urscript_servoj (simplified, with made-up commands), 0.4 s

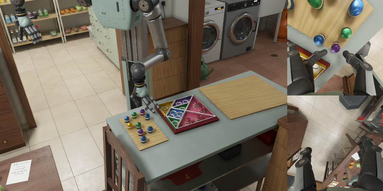R joints -29 135 26 108 -66 33 46, 490 -378 1253, 0 0 -100, 0 100 0, 126, tips 0 -75 145, 23 74 147, 0 74 147, -23 74 147. L joints -11 13 -3 112 45 -104 46, 378 333 887, 0 4 -100, -11 -99 -4, 41, tips 0 30 145, 23 -101 131, 0 -29 147, -23 -102 129. Torso joints 907. Base. Camera 1507 1041 1817, -72 -44 -54, -49 87 -6
right: servoj([-0.4985, 2.3503, 0.4508, 1.8831, -1.1544, 0.5694, 0.8075])
right: rq_move(0)
right: set_thumb([0.000, -0.075, 0.145])
right: set_index([0.023, 0.074, 0.147])
right: set_middle([0.000, 0.074, 0.147])
right: set_ring([-0.023, 0.074, 0.147])
left: servoj([-0.1929, 0.2203, -0.0563, 1.9518, 0.7783, -1.8098, 0.7986])
left: rq_move(171)
left: set_thumb([0.000, 0.030, 0.145])
left: set_index([0.023, -0.101, 0.131])
left: set_middle([0.000, -0.029, 0.147])
left: set_ring([-0.023, -0.102, 0.129])
set_torso([0.907])
set_base([0.000, 0.000, 0.0000])

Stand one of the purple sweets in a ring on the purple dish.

left: servoj([-0.1959, 0.1744, -0.0439, 1.8934, 0.7827, -1.7303, 0.7741])
left: rq_move(197)
left: set_thumb([0.000, 0.023, 0.145])
left: set_index([0.023, -0.104, 0.128])
left: set_middle([0.000, -0.022, 0.147])
left: set_ring([-0.023, -0.102, 0.130])
set_base([0.000, 0.000, -0.0003])
